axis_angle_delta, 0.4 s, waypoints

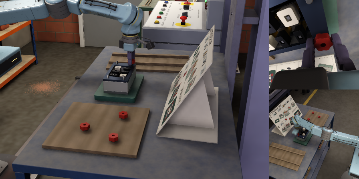R 770 21 99, 0 1 -100, 10 99 1, 29. Base. Camera 1025 -1317 615, -16 89 -43, 98 18 0

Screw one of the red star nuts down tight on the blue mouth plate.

position: 0.0 0.0 0.0; gripper: 4.0
base: 0.0 0.0 0.0
